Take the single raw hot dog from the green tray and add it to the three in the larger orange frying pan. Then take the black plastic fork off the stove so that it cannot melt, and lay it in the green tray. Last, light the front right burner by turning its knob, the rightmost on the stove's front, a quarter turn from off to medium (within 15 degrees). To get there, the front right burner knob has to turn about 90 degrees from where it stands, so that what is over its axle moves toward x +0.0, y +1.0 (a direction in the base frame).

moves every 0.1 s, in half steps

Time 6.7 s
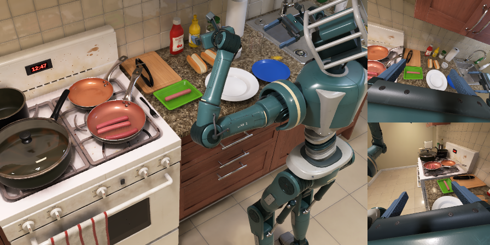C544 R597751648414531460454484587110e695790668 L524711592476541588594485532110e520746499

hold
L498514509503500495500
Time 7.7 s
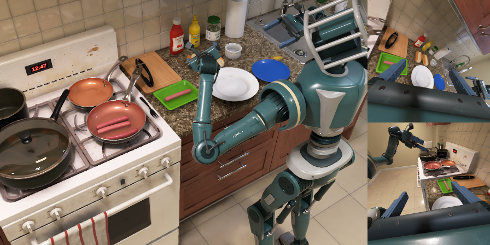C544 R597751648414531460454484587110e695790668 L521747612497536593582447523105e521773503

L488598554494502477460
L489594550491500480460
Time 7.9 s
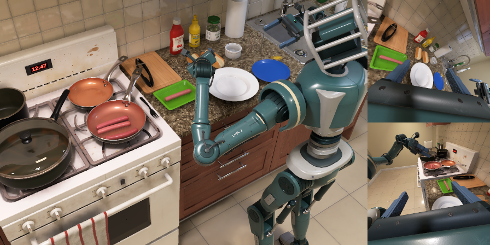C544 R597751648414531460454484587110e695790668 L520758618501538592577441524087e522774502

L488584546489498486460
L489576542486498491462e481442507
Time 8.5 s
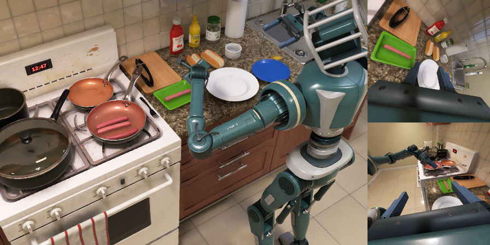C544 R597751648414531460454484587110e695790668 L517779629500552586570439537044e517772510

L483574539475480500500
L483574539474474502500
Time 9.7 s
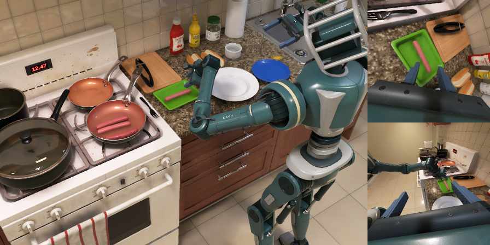C544 R597751648414531460454484587110e695790668 L508809646454579541516462591044e521792553

L494516510500462492500e502486536
L494514510502462491500e496476534
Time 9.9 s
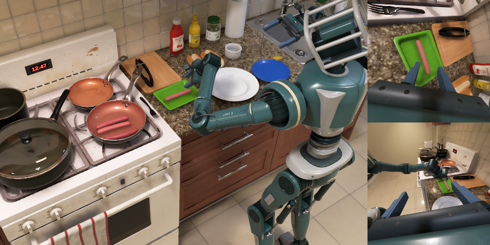C544 R597751648414531460454484587110e695790668 L507811647451580534501462592044e521790557

L494514510502462491500e493472532
L496512509504464491500e495472530
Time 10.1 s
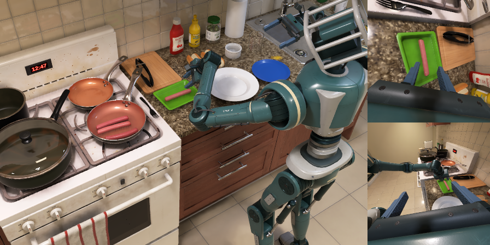C544 R597751648414531460454484587110e695790668 L507813648449582528487461591044e521787560

L496510507504464491500e496472528
L497510507506464490500e498476527
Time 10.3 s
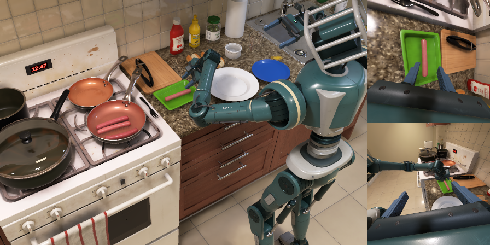C544 R597751648414531460454484587110e695790668 L506813649449583523476460589044e520784564

L498510509506466490500e500478527
L499508506506472490500e501482520
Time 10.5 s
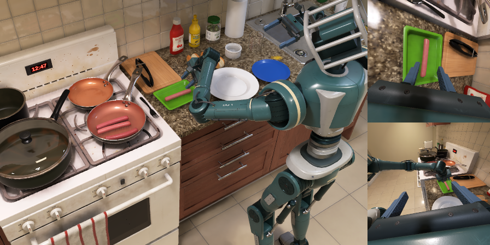C544 R597751648414531460454484587110e695790668 L506815650450585517461460583044e520782567

L499506504504476491500e500482516
L499504502503484495500
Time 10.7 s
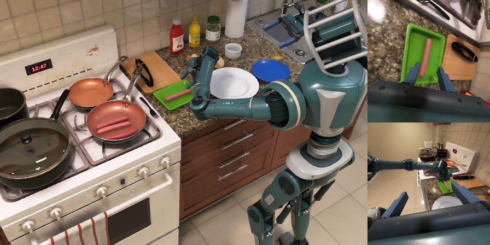C544 R597751648414531460454484587110e695790668 L506815650451586515453460578044e520780568

hold
hold
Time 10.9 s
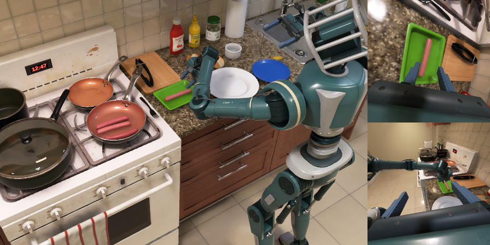C544 R597751648414531460454484587110e695790668 L506815650451586514452459578044e520780569

L500504500498500500490
L492520502494498501500
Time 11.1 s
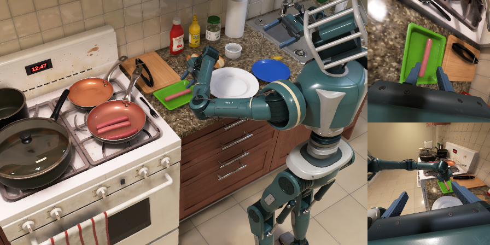C544 R597751648414531460454484587110e695790668 L506816650451586514452460578040e521780569

L485538506488496503500e507492521
L477554508483494506500e510484533
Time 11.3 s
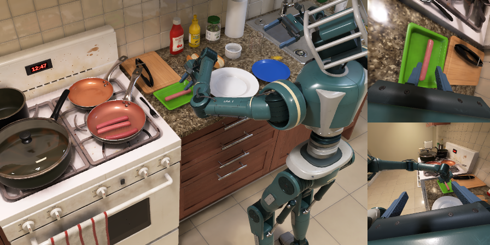C544 R597751648414531460454484587110e695790668 L503821651449586508451464579034e521780571

L473558508481492507500
L477552506487494505500
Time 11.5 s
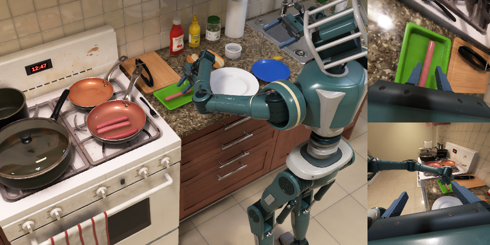C544 R597751648414531460454484587110e695790668 L500828652447585500449468580034e523779576

L482538502493498504500
L485532499
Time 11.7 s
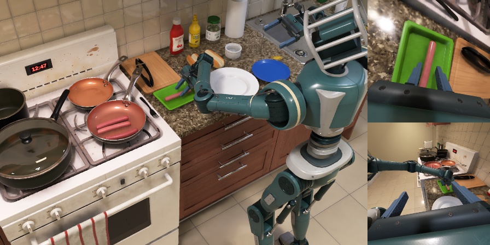C544 R597751648414531460454484587110e695790668 L499831652446584498449469580034e525780578

L488526501498500500479
L492518500
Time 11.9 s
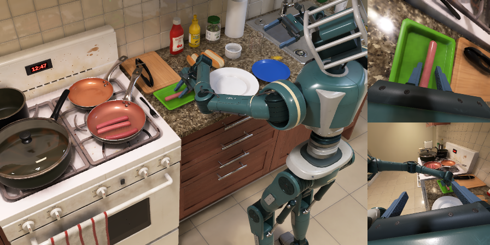C544 R597751648414531460454484587110e695790668 L497834652446584497449470580028e526781578

L498510499
hold
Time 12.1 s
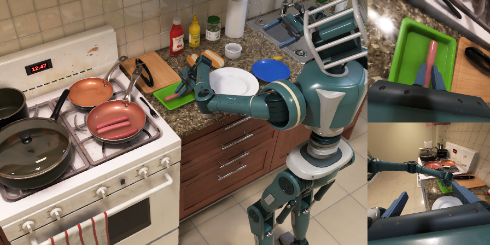C544 R597751648414531460454484587110e695790668 L497835652446584497449469580014e526781578

L500502500
hold
hold
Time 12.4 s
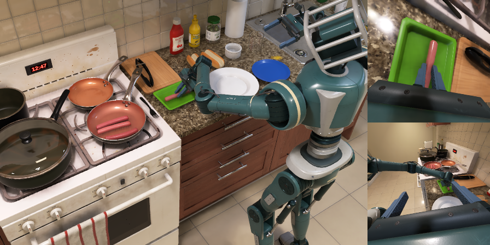C544 R597751648414531460454484587110e695790668 L497835652446584497449469580014e526781578

hold
hold
L495478497
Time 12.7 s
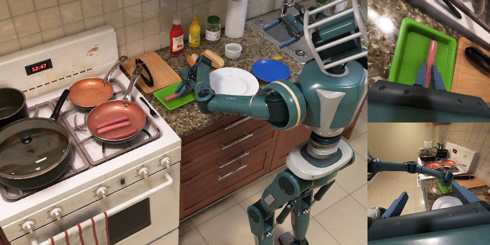C544 R597751648414531460454484587110e695790668 L497835652446584497449470581014e526781578

L490450492
L478426485502500500500
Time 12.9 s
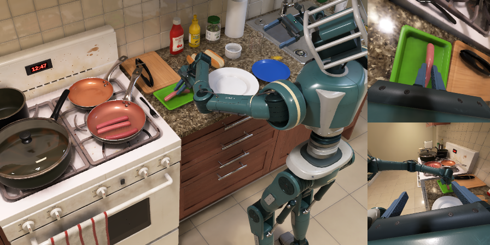C544 R597751648414531460454484587110e695790668 L496828651446584498449470581014e525779577

L467414475
L452416464502498501500
